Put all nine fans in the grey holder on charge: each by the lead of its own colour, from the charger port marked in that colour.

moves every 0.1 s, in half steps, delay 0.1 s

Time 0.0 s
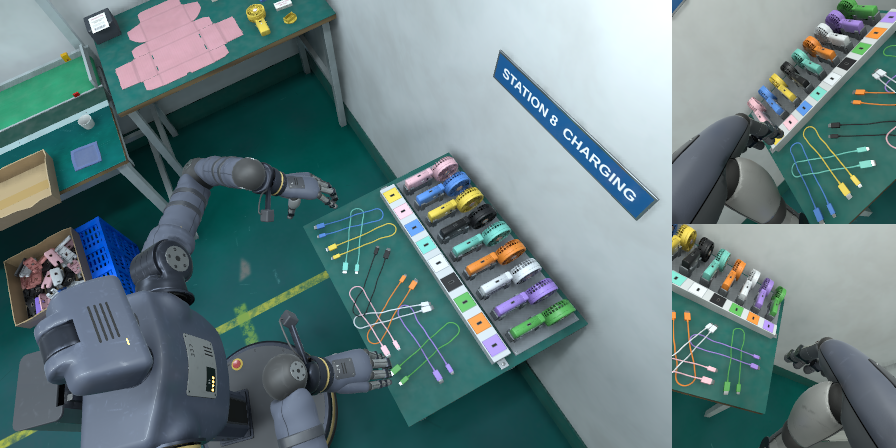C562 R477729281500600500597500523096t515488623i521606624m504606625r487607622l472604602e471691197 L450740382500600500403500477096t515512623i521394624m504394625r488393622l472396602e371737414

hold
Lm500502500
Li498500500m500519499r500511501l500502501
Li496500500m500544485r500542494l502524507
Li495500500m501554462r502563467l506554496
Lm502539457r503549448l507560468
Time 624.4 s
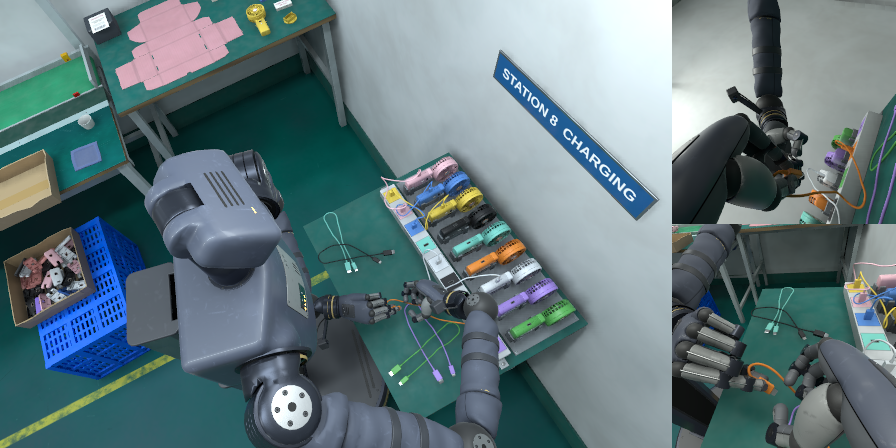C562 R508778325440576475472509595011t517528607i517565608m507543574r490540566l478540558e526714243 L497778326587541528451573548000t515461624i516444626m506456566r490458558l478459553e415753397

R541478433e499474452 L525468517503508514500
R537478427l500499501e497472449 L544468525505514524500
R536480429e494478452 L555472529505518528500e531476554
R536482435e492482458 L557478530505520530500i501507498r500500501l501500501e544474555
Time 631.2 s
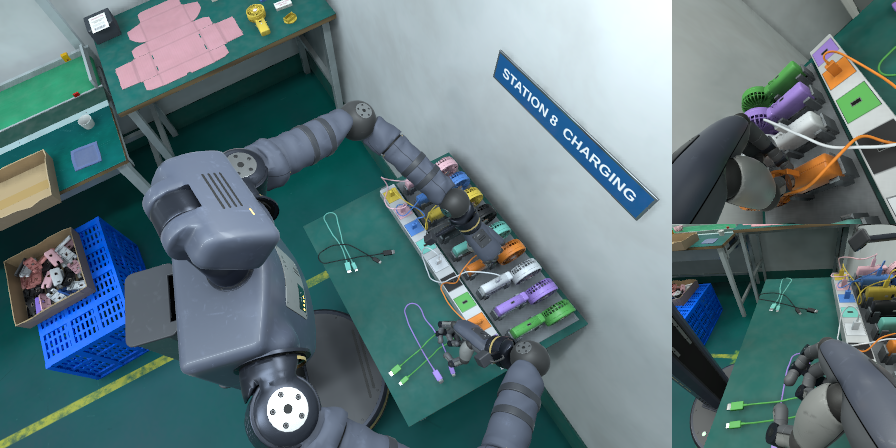C562 R525770296441578477475510596011t517528607i517565608m507543574r490541566l478539560e523704223 L561784360519598509440504580000t512459623i516445626m507454563r490457556l478458551e484702420

R508520486493532480500 L499504502t500502500i499498500
R507518488495532481500 L498498504t500503499i499497499
R505516489495530481500 L499490502t500504500i499497500
R505514489493530480500 L499480502t501507500i499495499m500502504r500501502l501502504
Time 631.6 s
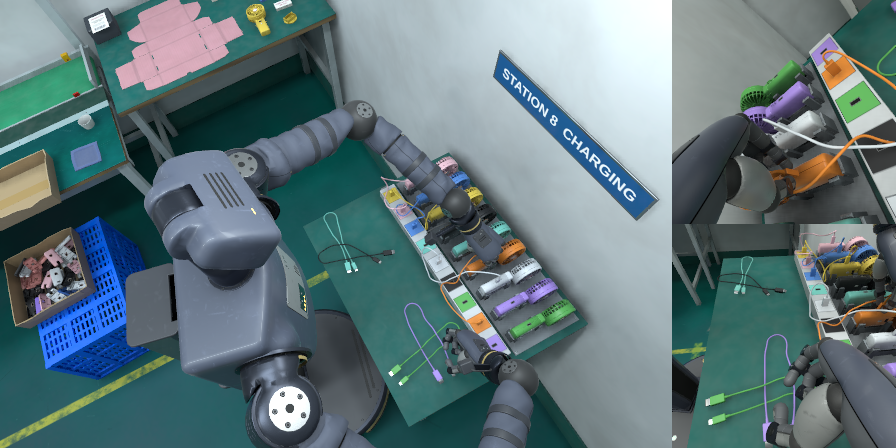C562 R528775294449585486501516599010t517529607i518565608m507543574r490541566l479539560e518702213 L561784360518598510440503580000t512462623i516441626m507454563r490457556l478458551e484702420

R505514489494532478500 L500476500t502506501m500501504r500503504l500501503
R505514489494532478500 L500474500t502504501i500498500m500500505r500502506l501502505
R505514489493532480500 L498472499m500500503r500501503l500500503
R505514489493532480500 L500466500r500500502l500500503
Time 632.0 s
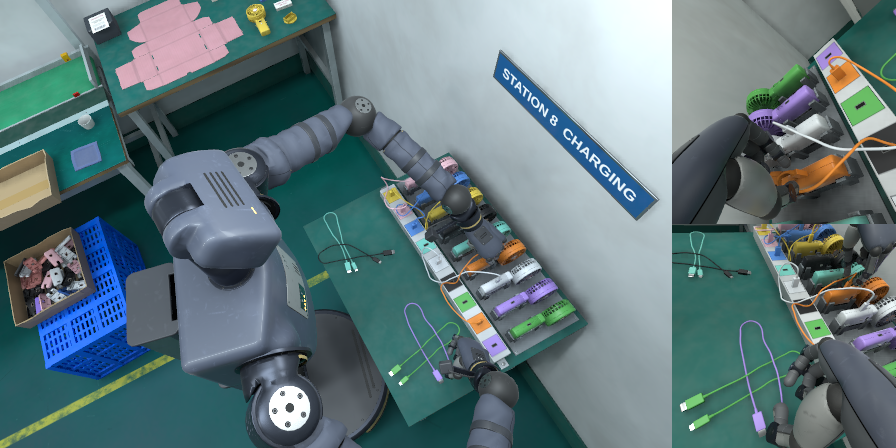C562 R529779291461592493527519594010t517529607i518565608m507543574r490541566l479539560e514699205 L561779360518598510440503580008t514469624i515436625m507456567r490460561l478460555e483700421

R505514489493530480500 L502464501t501500500m500502504r500500502l500500502
R504516491493530480500 L500464500
R504516491494532478500 L499466497m500501503r500500502l500500501
R504516491494532478500 L502470496m499500502r500500502l500500501
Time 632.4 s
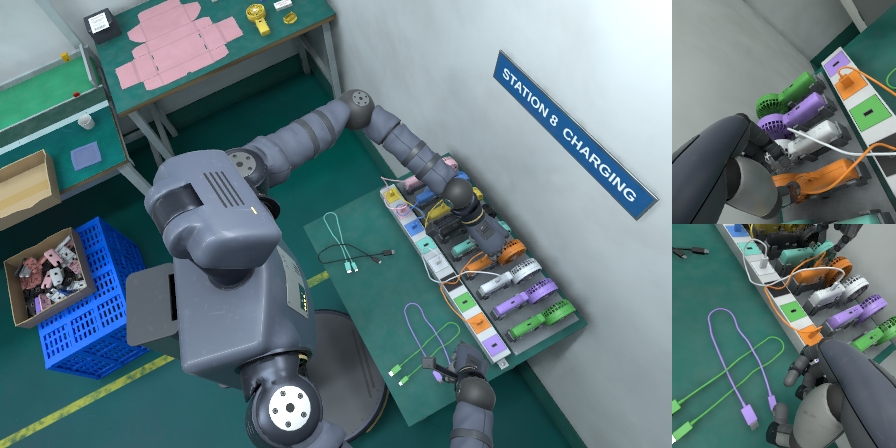C562 R531782289474596496551517584010t517529607i518565608m507543574r490541566l479539560e510698201 L561771360518598510440503580007t515469624i515436626m507458571r490460564l478460558e483696423

R504516491493532480500 L502478496r500500502
R506518492493532480500 L501488498m500499501e504486500
R506520492494532478500 Lm500499501l501501501e505492498
R506522492494532478500
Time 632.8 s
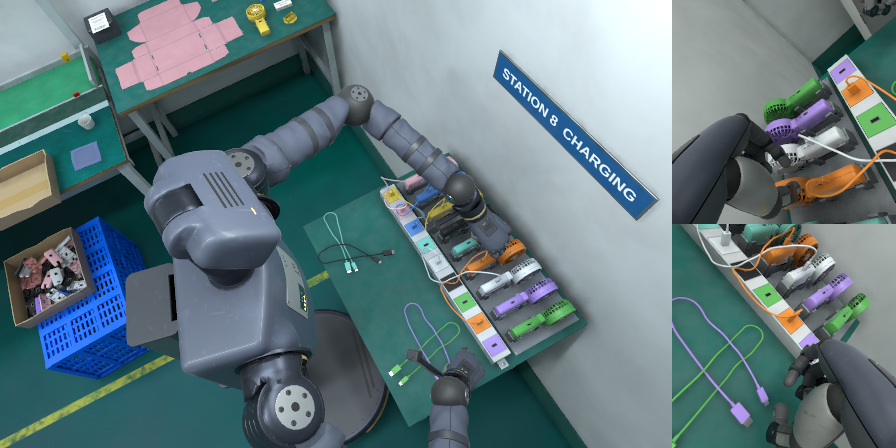C562 R532786287488599496572512569010t517529607i518565608m507543574r490541566l479539560e506704199 L561766359518598510440503580007t515469624i516436626m506457573r490460566l478460559e483693424

R503526493494530478500
R502538494496524483500e493538517 L500500500
R502544494496518488500
R503530497
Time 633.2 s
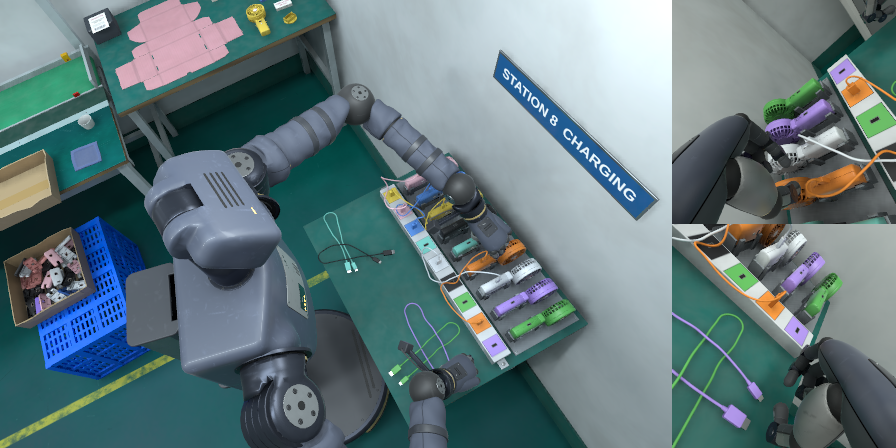C562 R533792286501600494586502551010t517529607i518565608m507543574r490541566l479539560e503713201 L561766359518598510440503580008t515469624i516437626m506457574r490460566l479461560e483693424

R501510498499502497500
hold
hold
hold
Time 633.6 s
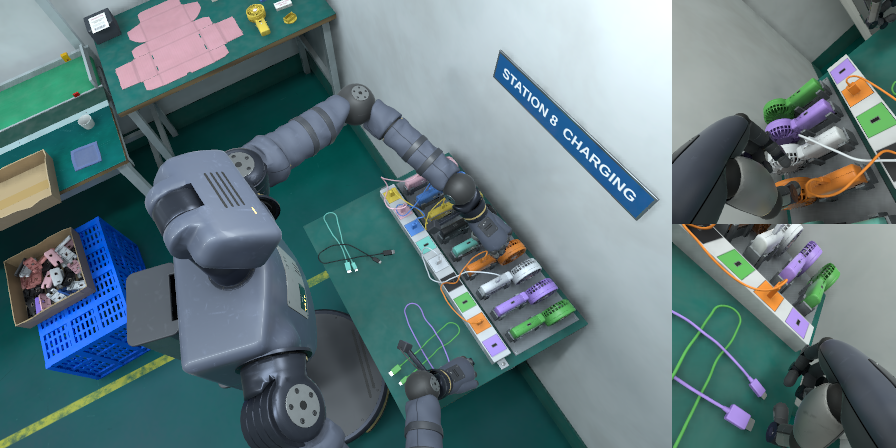C562 R534796285504600492588500548010t517529607i518565608m507543574r490541566l479539560e502715203 L561767359518598510440503580008t515469624i516437626m506457574r490460566l479461560e483693424

hold
R503510499504512502500
R505518498507524503500
R505518498509528504500
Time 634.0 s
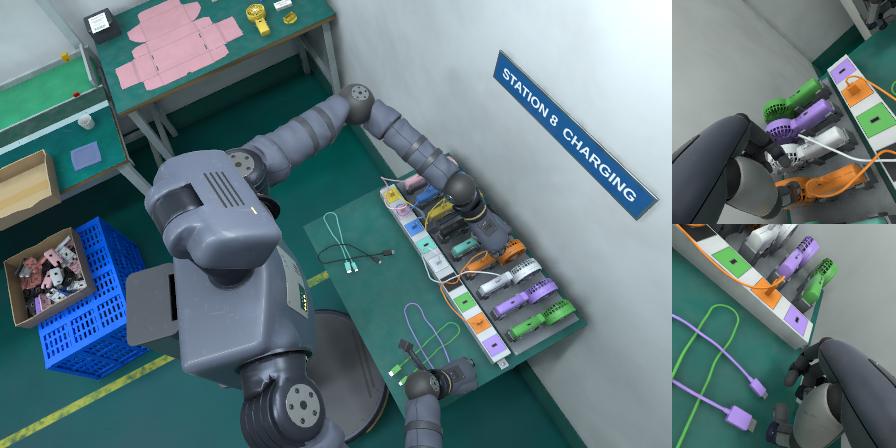C562 R534798285503600494591500542010t517529607i518565608m507543574r490541566l479539560e502716203 L561767359518598510440503580008t515469624i516437626m506457574r490460566l479461560e483693424

R508518497509528504500
R507520499510524502500
R505526498506520500500
R505526498504512502500
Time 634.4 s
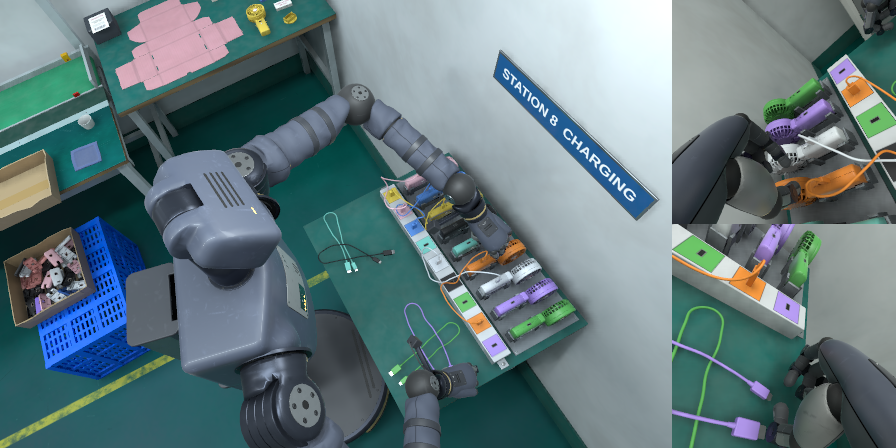C562 R535802285500600501597500524010t517529607i518565608m507543574r490541566l479539560e500720204 L561767359518598510440503580008t515469624i516437626m506457574r490460566l479461560e483693424

R504524500
R501514509
R495504517e509506515
R494500519
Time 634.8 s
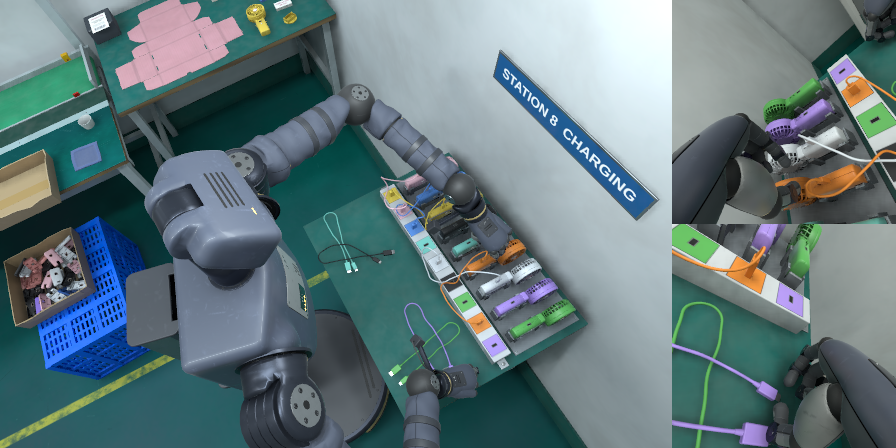C562 R536806286499600502598500520010t517529607i518565608m507543574r490541566l479539560e499723207 L561767359518598510440502580008t515469624i516437626m506457574r490460566l479461560e483693424

R497500518
R496504509
R493506501
hold
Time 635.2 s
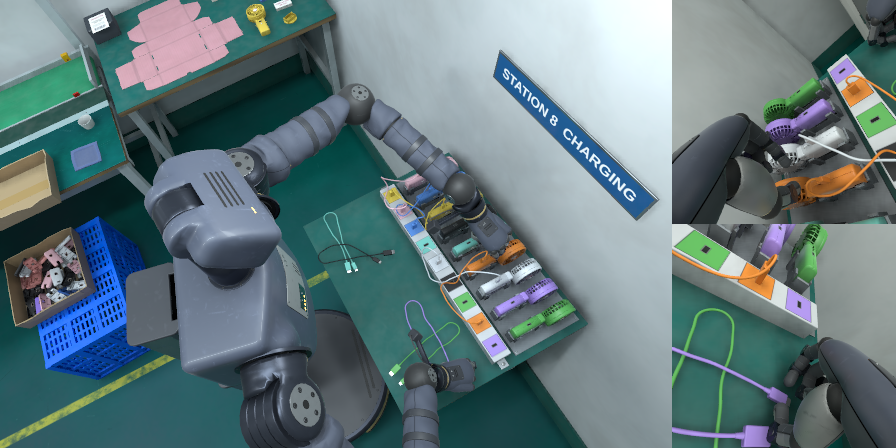C562 R535806289500600502598500520009t517529607i518565608m507543574r490541566l479539560e501725209 L561767359518598510440503580008t515469624i516437626m506457574r490460566l479461560e483693424

Rt501500500
Rt501499500
hold
Rt501503500i501496500
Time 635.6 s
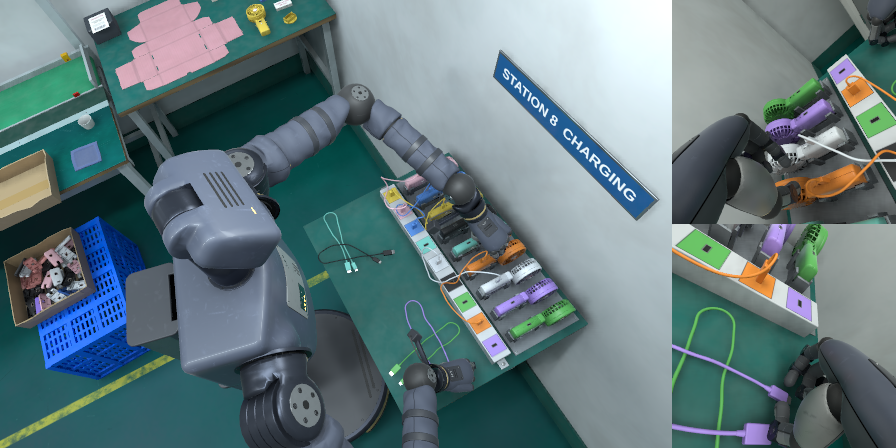C562 R535806289499600502598500520008t517531606i518565608m507543574r490541566l479539560e500725209 L561767359518598510440503580008t515469624i516437626m506457574r490460566l479461560e483693424

Rt501504501i501495500
Ri500495500
Ri500495500
Rt500502500i500495500
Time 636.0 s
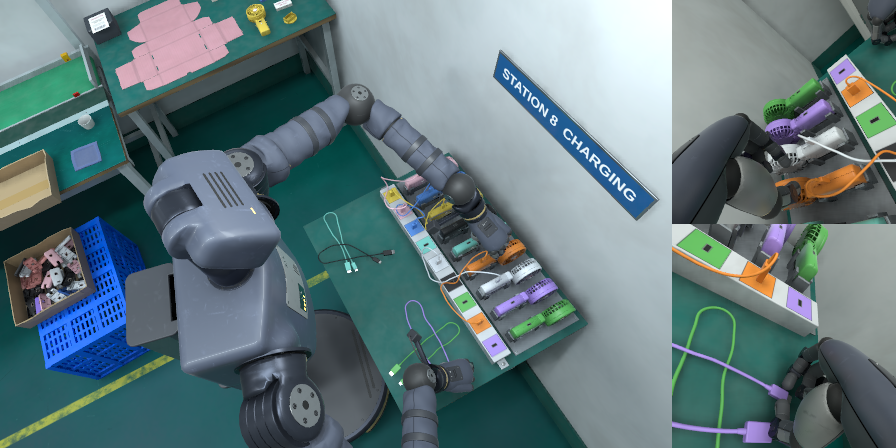C562 R534806288499600502598500521003t517534607i518559608m507543574r490541566l479539560e500725209 L561767359518598510440503580008t515469624i516437626m506457574r490460566l479461560e483693424

Rt500500499i500499500
Rt501500498i501498498l500500499
Rt501503497i501496497m500500497r500500497l500500498
Rt501505498i501495497l501500497
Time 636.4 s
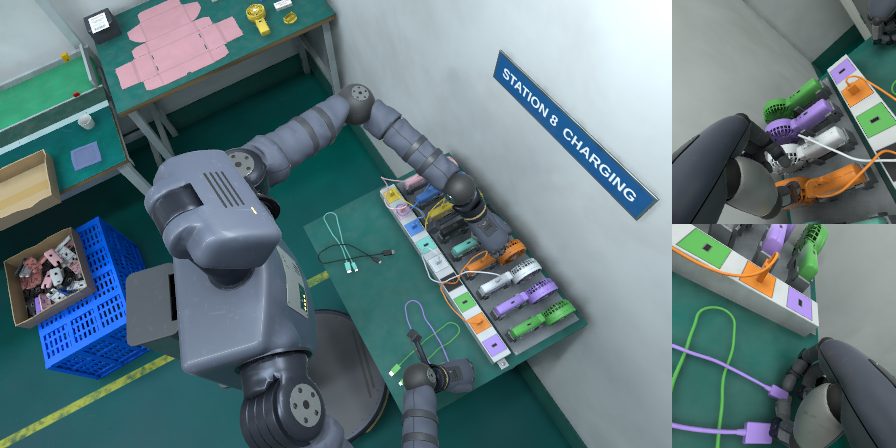C562 R534807289499600502598500520002t517534606i519557607m507543574r490540566l479539559e500725209 L561767359518598510440503580008t515469624i516437626m506457574r490460566l479461560e483693424

Rm500500497r500500497
Rm500500497r500500497l501500497
Rt501503499i501495498m500500497r500500497
Rt501504499m500500497r500500497l500500498
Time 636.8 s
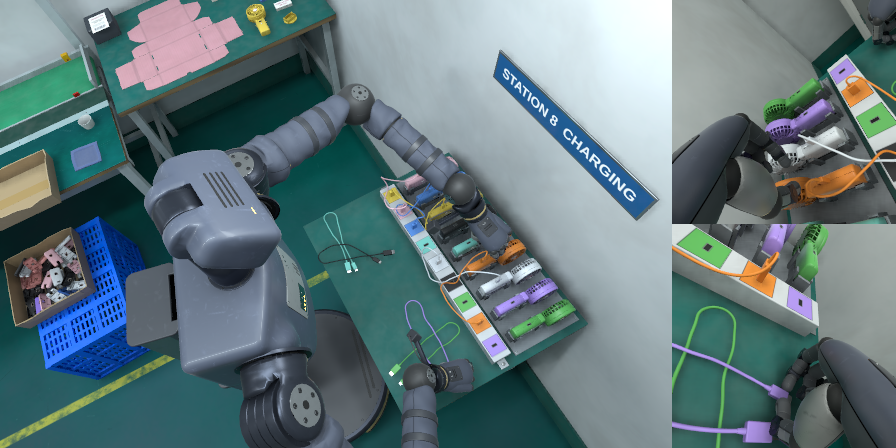C562 R534807289499600502598500521001t517534606i519557607m507543569r490540561l480539555e500725209 L561767359518598510440503580008t515469624i516437626m506457574r490460566l479461560e483693424

Rt501505498i501494497m500500497r500500497l500500498
Rm500500497l500501498
R500490500t501510495i501490494r499501498
R499470502t502514493i503486492m500501498l500501499
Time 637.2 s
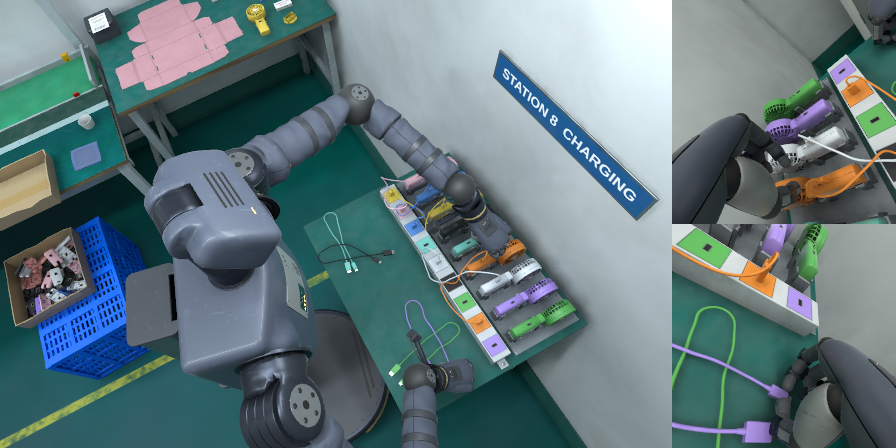C562 R534807289499600502598500521001t518534606i519557608m507543566r491540558l479540553e500725209 L561767359518598510440503580008t515469624i516437626m506457574r490460566l479461560e483693424

R499448502t502512494i503488493m500501498l500501499
R497434503t501508497i502492496r500501499l500501499
R493426506501498503500t500506497i501494496m500501498l500501499e515468485
R492420510503496508500t500507497i501493496m500501499r500501499
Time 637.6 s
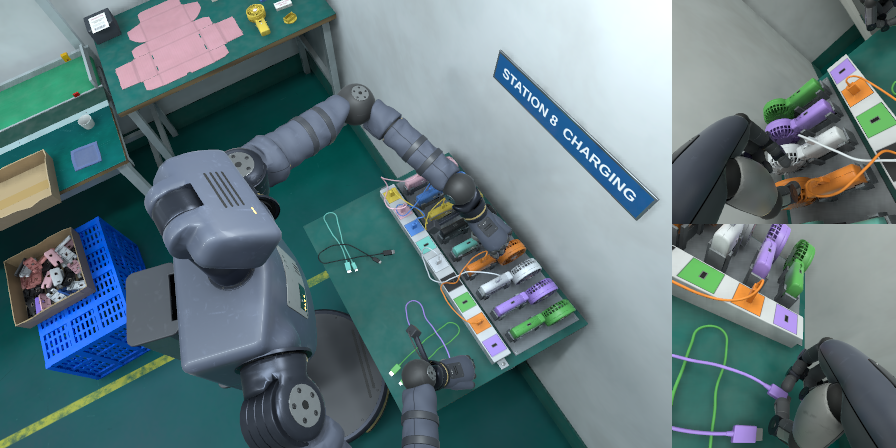C562 R534795289499600502598500521002t518534606i519557608m507544563r490541557l478541552e501722207 L561767359518598510440503580008t515469624i516437626m506457574r490460566l479461560e483693424

R491418511505492513500r500501499
R490420513506492516500t501509496i502491495r500501499
R487420516508490516500t501510495i502490494
R486420518508490516500t501509496i502491495
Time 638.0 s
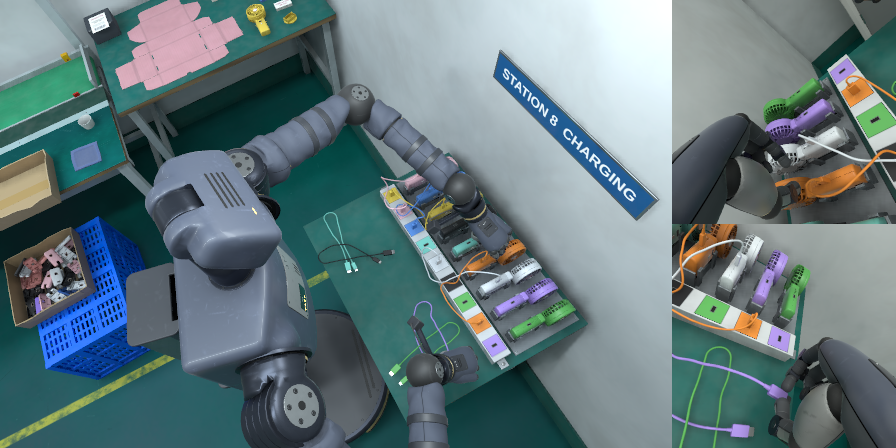C562 R531777292490599506596508526002t518534606i519557608m507545563r490542556l478542551e504713203 L561767359518598510440503580008t515469624i516437626m506457574r490460566l479461560e483693424

R486420518509490519500t500506497i501493496e516458492
R484420517509490519500e516456494
R485422520511488520500t500507497
R483424521510488522500t500506497
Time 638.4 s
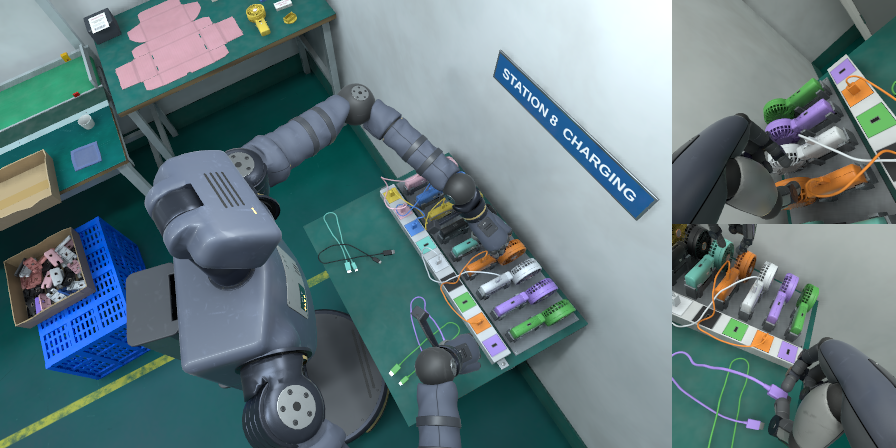C562 R527759296476596512592519534002t518534606i518557608m507545563r490543556l478542551e507704201 L561766359518598510440503580008t515469624i516437626m506457574r490460566l479461560e483693424

R482422523510488522500t500508496i502492495
R482422523512488522500t500506497i501493496
R482422523511486524500t500508496i501492495
R482422523511486524500t501509495i502490494
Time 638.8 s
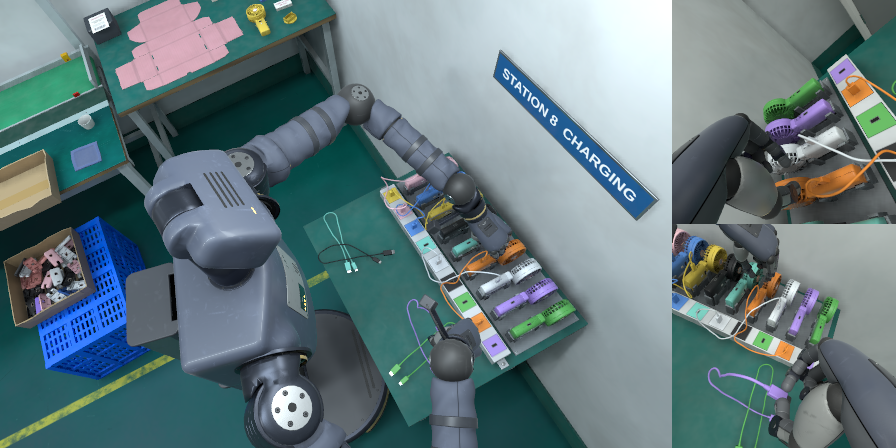C562 R523742301459590517584530545002t518534606i518557608m507545563r490543556l478542551e510698201 L561767359518598510440502580008t515469624i516437626m506457574r490460566l479461560e483693424

R482422523511488524500t501508496i502492495
R483424521511488524500t500509495i502490494
R483424521512486522500t500506497i501493496
R481422520512486522500t500507497e520480519
